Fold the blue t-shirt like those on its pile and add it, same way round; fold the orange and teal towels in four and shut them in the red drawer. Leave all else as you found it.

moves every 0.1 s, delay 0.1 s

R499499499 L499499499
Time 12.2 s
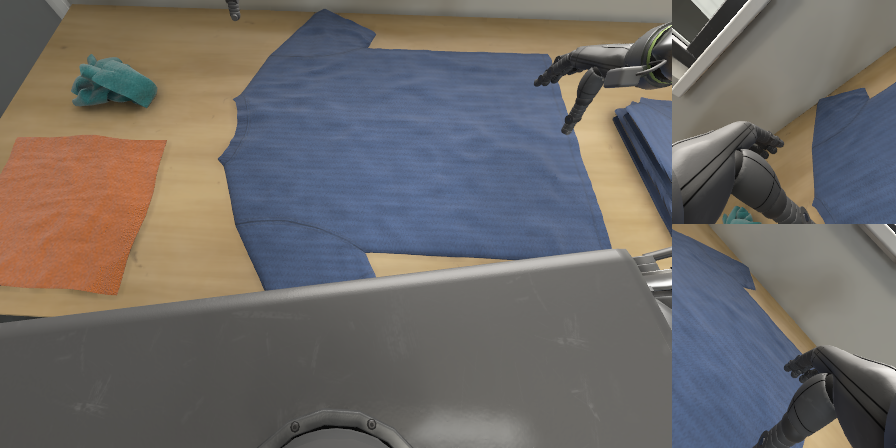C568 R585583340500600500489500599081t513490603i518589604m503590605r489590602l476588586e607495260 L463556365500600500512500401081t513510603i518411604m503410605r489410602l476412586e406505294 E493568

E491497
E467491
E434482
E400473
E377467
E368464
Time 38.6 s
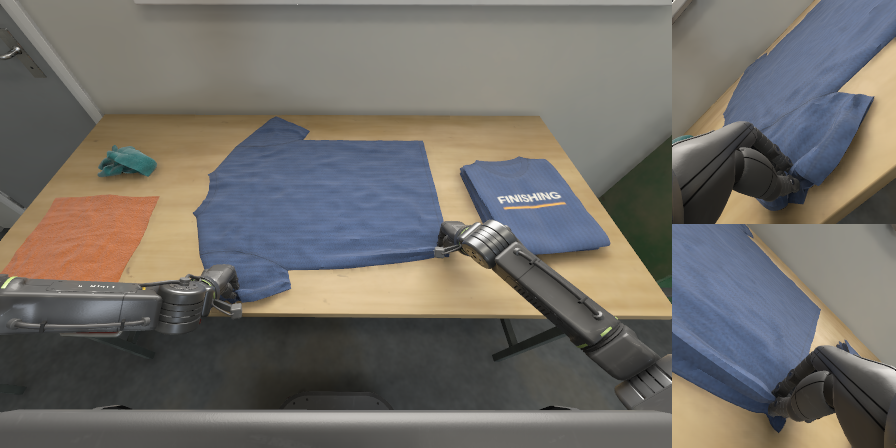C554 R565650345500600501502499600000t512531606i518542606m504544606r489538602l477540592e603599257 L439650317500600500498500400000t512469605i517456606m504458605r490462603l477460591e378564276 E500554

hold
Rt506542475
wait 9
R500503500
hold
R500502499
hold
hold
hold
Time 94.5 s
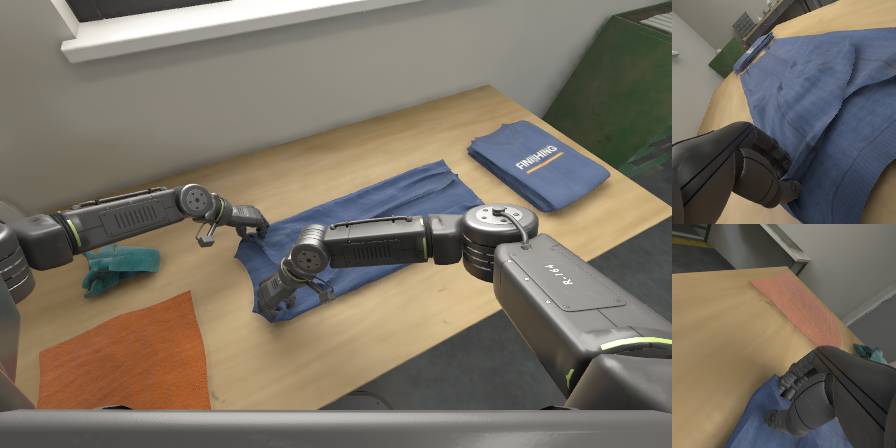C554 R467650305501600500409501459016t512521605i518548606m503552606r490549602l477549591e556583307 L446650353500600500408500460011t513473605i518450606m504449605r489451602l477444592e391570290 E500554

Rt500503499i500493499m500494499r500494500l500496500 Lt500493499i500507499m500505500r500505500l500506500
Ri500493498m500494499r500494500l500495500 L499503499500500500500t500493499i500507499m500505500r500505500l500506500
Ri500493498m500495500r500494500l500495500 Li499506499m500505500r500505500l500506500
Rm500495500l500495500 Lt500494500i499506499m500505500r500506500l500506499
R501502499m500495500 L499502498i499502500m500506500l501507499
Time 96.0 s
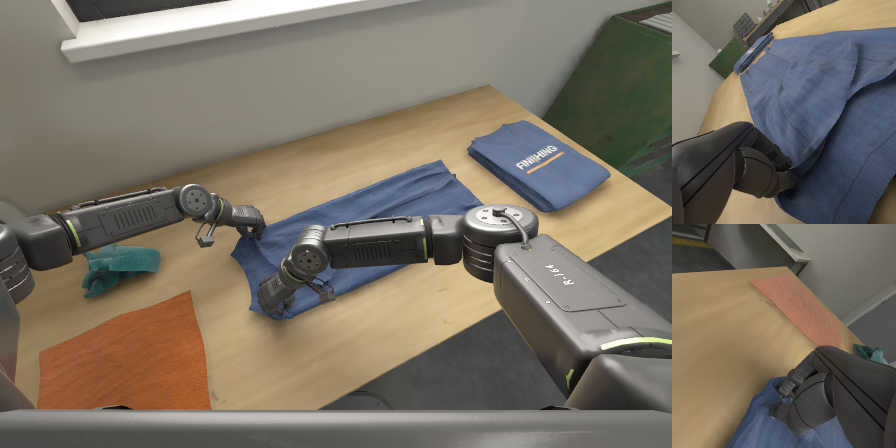C554 R467650305501600500409501459000t512529604i518540605m502539604r490538603l476540592e556584306 L446650353500600500408500460000t513466605i518456606m503458605r489462602l477460591e391570290 E500554

Rt506534482m502492496
hold
R500501499
Rt505534481m501491495
hold
R501502499
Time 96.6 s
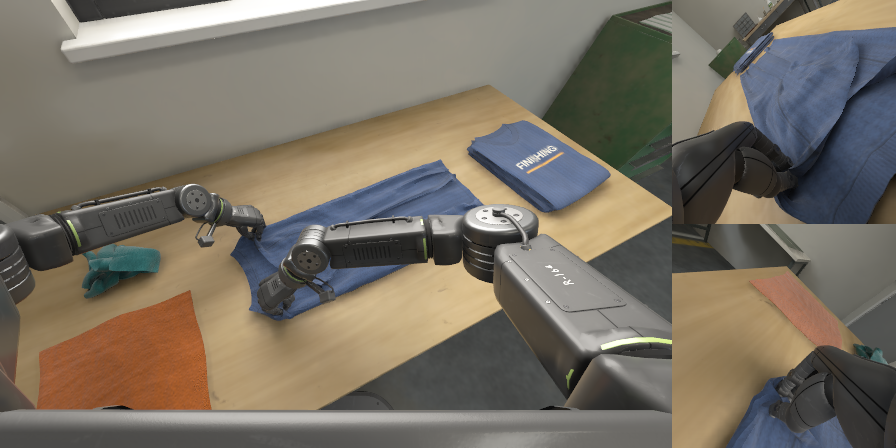C554 R467650305501600500409501459000t512529604i518540605m504539605r490538603l476540592e556584306 L446650353500600500408500460000t513466605i518456606m503458605r489462602l477460591e391570290 E500554

hold
hold
hold
hold
R500501499
hold
L500503498
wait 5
R501497500 L501499499
R502493500 L501494499
R503486501499500501500 L503488499
R505480501 L504481500
R507476501499500502500 L507476501500499501500
R508474502499500503500 L508474501499499502500
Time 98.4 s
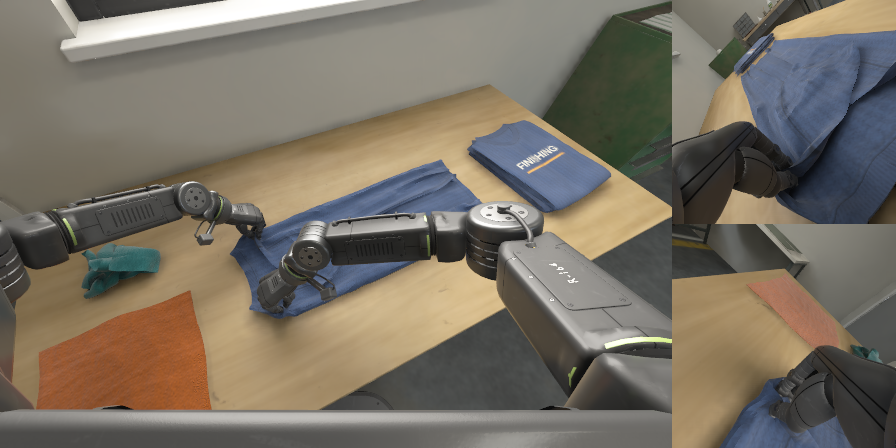C554 R468647305500600500409500460000t512529604i518540605m504539605r490538603l476540592e558582306 L447647352500600500408500460000t513465605i519456606m503459605r489462602l477460591e390569289 E500554

R509475503499500503500 L509475502498500503500
R510475504498500503500 L510476503498500504500
R511476504498500503500 L512476504
R511477504498500503500 L512476504499500503500
R510480503499500503500 L510479503499500503500
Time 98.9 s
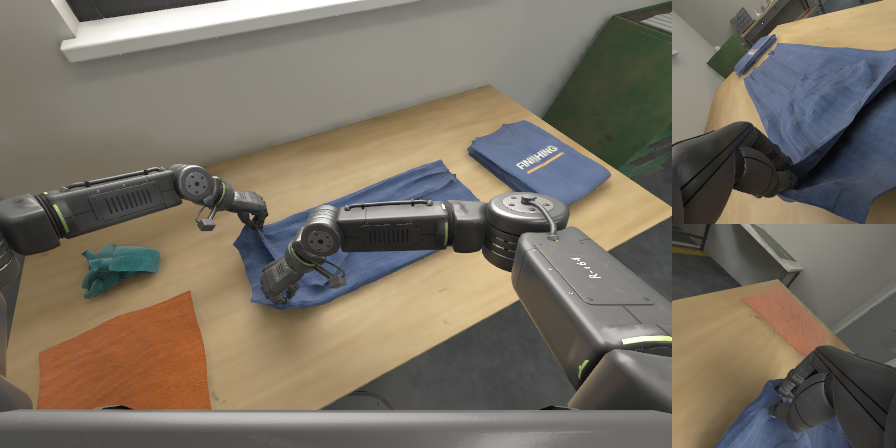C554 R471637307496600498409496460000t512529604i518540605m504539605r490538603l476540592e564578307 L450638354496600498409496459000t513465605i519456606m503459605r489462602l477460591e390564291 E500554

R508484502 L509483502
R506490501 L506490501
hold
hold
hold
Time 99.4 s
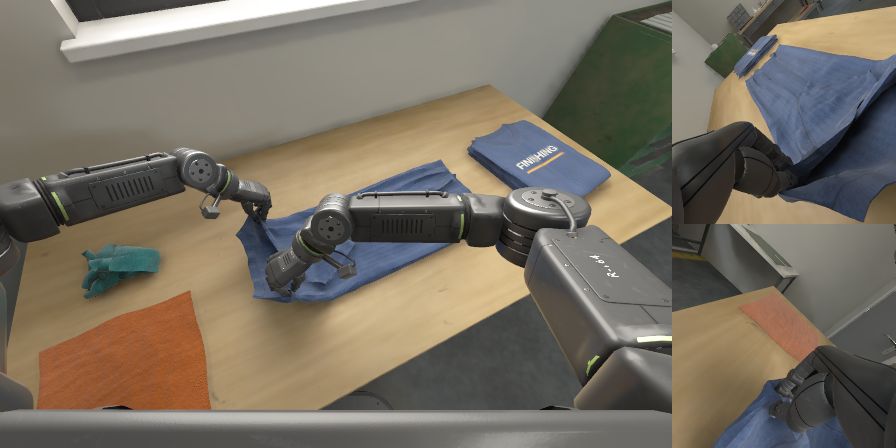C554 R473631308494600497409493460000t512529604i518540605m504539605r490538603l476540592e568576307 L452632355493600497409493460000t513465605i519456606m503459605r489462602l477460591e391561293 E500554

hold
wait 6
R503494499500500501500 L503493500500500501500e503493505
R505488500500500502500 L505487501499500502500e504491506
R509479502499500503500 L509477503499500503500e506487509
R513473504499500504500e516488500 L512471504498500503500e507486510
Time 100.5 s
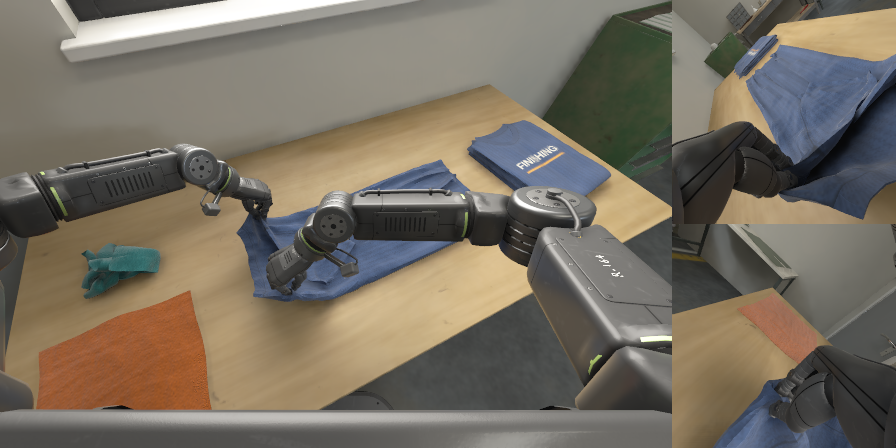C554 R474629308493600497409492460000t512529604i518540605m504539605r490538603l476540592e569576307 L453630355492600497409492459000t513465605i519456606m503459605r489462602l477460591e392559294 E500554

R515469505498500504500e518486500 L515467505498500504500
R517467505498500504500 L517465506498500504500
R518467506498500504500 L518465507498500504500
R519467506498499505500 L519466507498500504500
R520468507498499505500 L520467508498500505500
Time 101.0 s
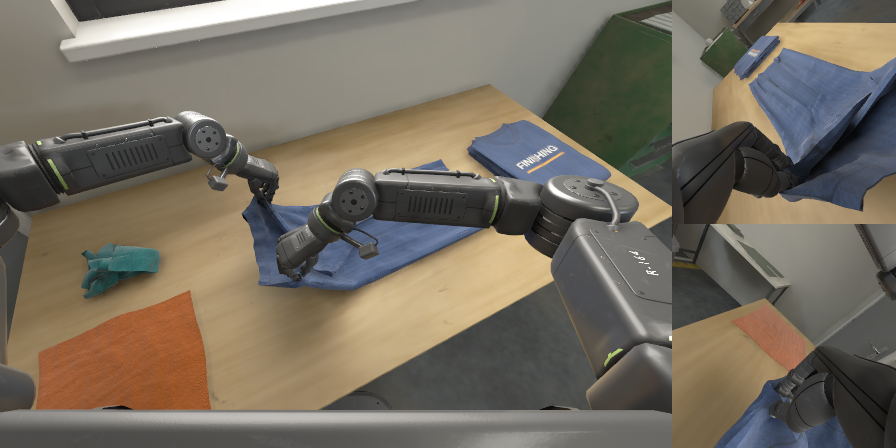C554 R480617311487599494409486460000t512529604i518540605m504539605r490538603l476540592e576571307 L459617358487599494410486460000t513465605i519456606m503459605r489462602l477460591e395553298 E500554

R520469508498500505500 L521468508498500505500
R518474507498500504500 L519473507498500504500
R515479505498500503500 L515479505499500503500
R510487503 L510487503
R505493501 L504493501
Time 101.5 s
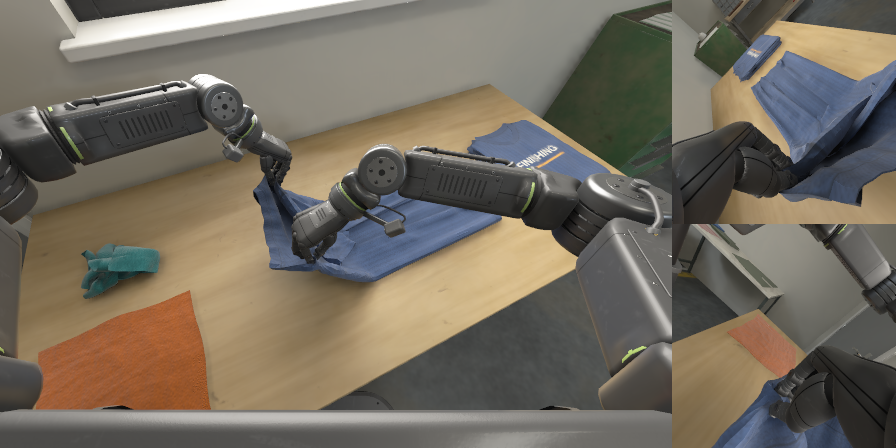C554 R486606313481598492411480460000t512529604i518540605m504539605r490538603l476540592e584568304 L465606361482598491410480460000t513465605i519456606m503459605r489462602l477460591e401547303 E500554

L502497500500500501500
L500498499
hold
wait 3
R499499498 L500500499
hold
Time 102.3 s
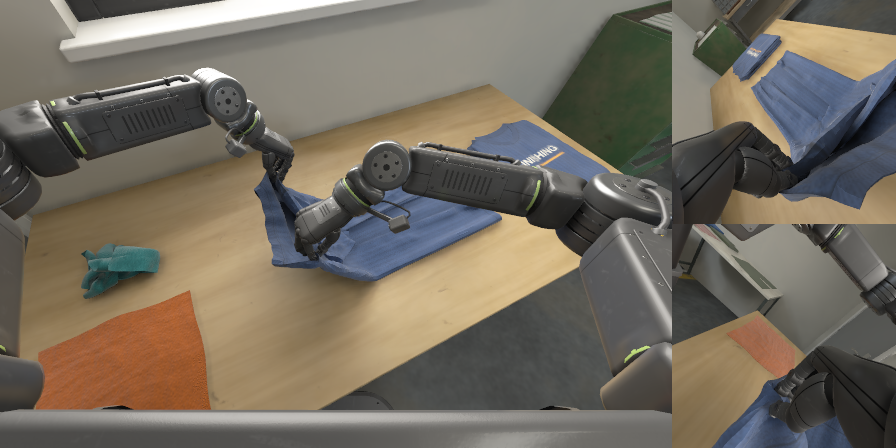C554 R487605314481598491411479460000t512529604i518540605m504539605r490538603l476540592e585567304 L466605361481598491411479460000t513465605i519456606m503459605r489462602l477460591e402546304 E500554

hold
hold
R500500499 L500499498
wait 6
B501499500
B503494500
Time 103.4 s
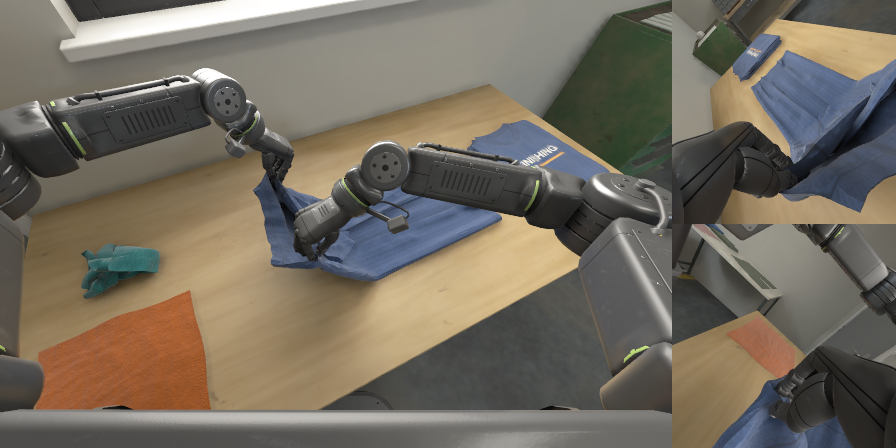C554 R487605314481598491411479460000t512529604i518540605m504539605r490538603l476540592e585567304 L466605361481598491411479460000t513465605i519456606m503459605r489462602l477460591e402546304 E500554

B507486500
B511476500
B515467499
R504499500500500501500 B519459499
R503499499 B523452500
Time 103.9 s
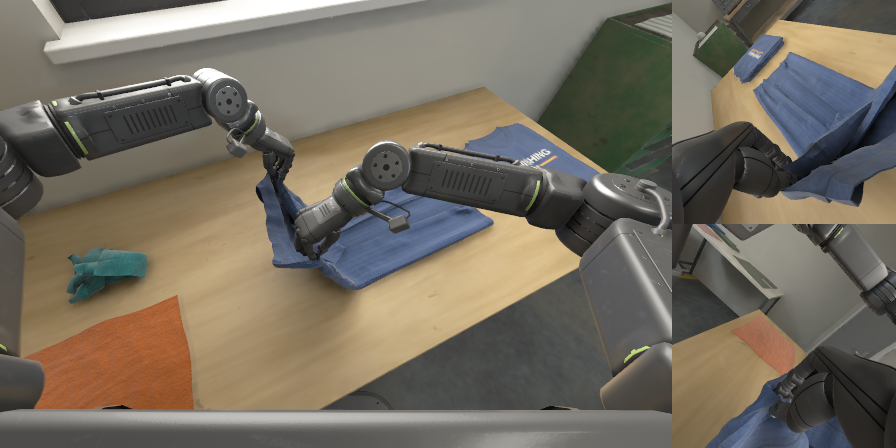C554 R488605314481598491411479460000t512529604i518540605m504539605r490538603l476540592e586567304 L467605362481598491411479460000t513465605i519456606m503459605r489462602l477460591e404547305 E500554

B526447500
B527442499
B529439499
B530437500
B530437499
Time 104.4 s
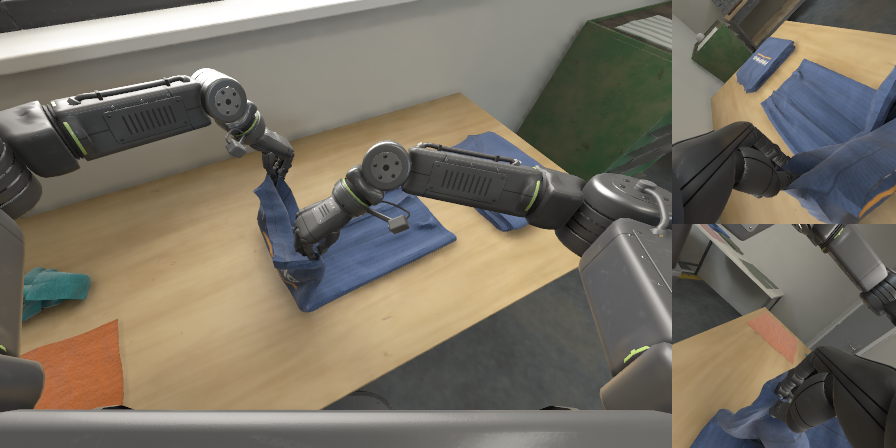C554 R487605314481598491411479460000t512529604i518540605m504539605r490538603l476540592e585567304 L466605361481598491411479460000t513465605i519456606m503459605r489462602l477460591e403547304 E500554

B529438499
B529440499
B527444500
B524449500
B521455499
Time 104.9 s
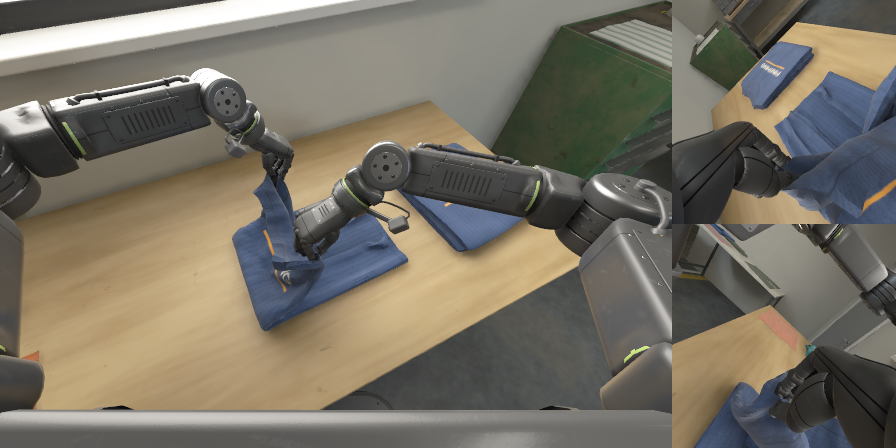C554 R487605314480598491411479460000t512529604i518540605m504539605r490538603l476540592e584567304 L466605361481598491411479460000t513465605i519456606m503459605r489462602l477460591e402546304 E500554

B518462499
B514471500
B510480500
B506488500
hold
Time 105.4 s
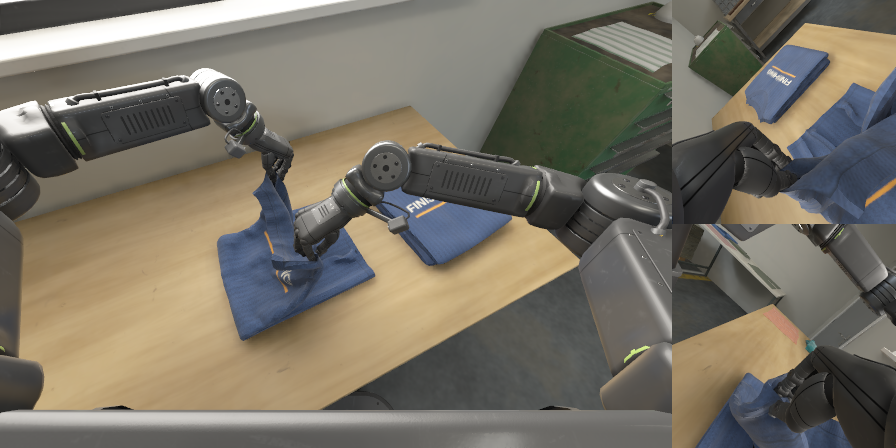C554 R487605313480598491411478460000t512529604i518540605m504539605r490538603l476540592e583567303 L465605361480598491411478460000t513465605i519456606m503459605r489462602l477460591e401546304 E500554

hold
hold
hold
R501500500
hold
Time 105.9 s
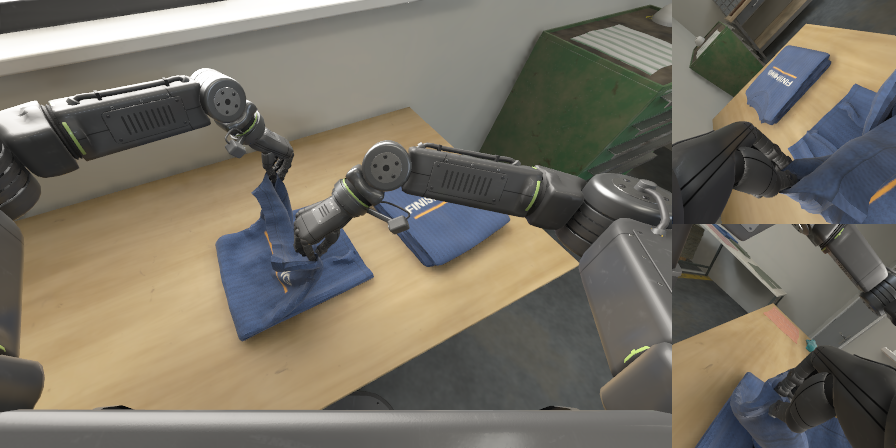C554 R487605314481598492411479460000t512529604i518540605m504539605r490538603l476540592e585567304 L466605361481598491411479460000t513465605i519456606m503459605r489462602l477460591e403546305 E500554

hold
hold
hold
hold
hold
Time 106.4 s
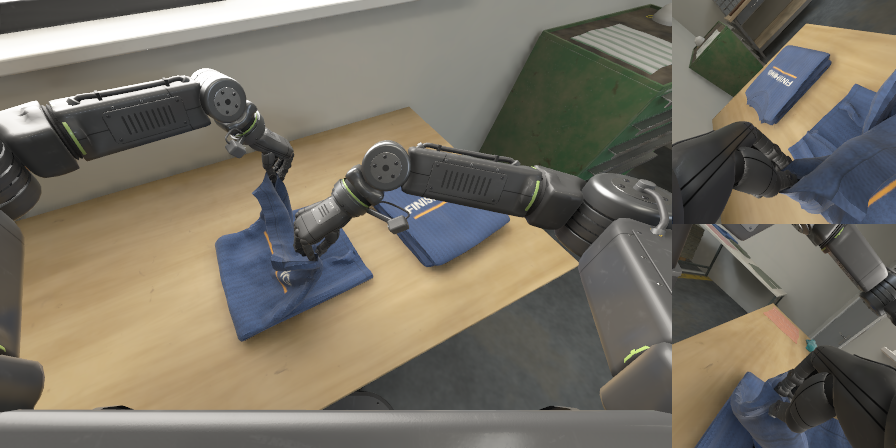C554 R487605314481598491411479460000t512529604i518541605m504539605r490538603l476540592e585567304 L466605361481598491411479460000t513465605i519456606m503459605r489462602l477460591e402546304 E500554

hold
R504503501500500501500 L504503501500500501500
R508507503499500503500 L508506503499500502500
R514513507498500505500 L513513506498500504500
R518518509497500506500 L518518509498500505500
R520522511497500507500 L519522510498500506500
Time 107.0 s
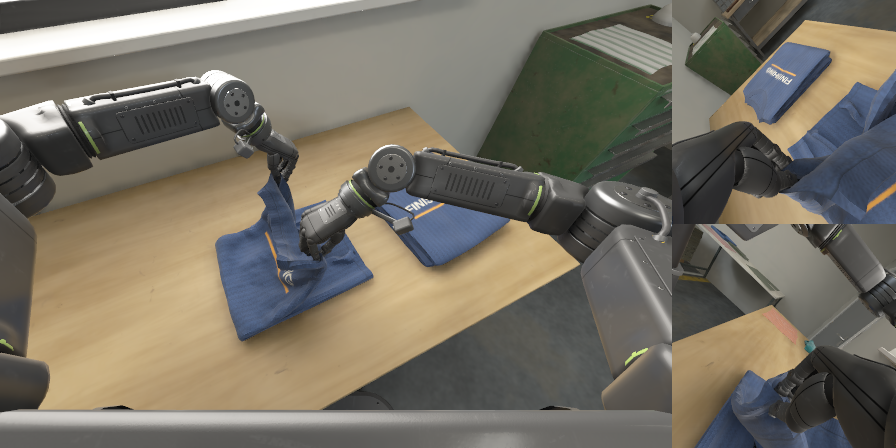C554 R490608315477597490411475461000t512529604i518541605m504539605r490538603l476540592e586569303 L468608363478597490411476461000t513465605i519456606m503459605r489462602l477460591e405547306 E500554

R520524511497500508500 L520523510498500506500
R519525510497500508500 L518524509498500506500
R518526509497500507500 L517526509498500505500
R517527508497500507500 L516527508498500506500
R516528508497500507500 L516527508498500506500
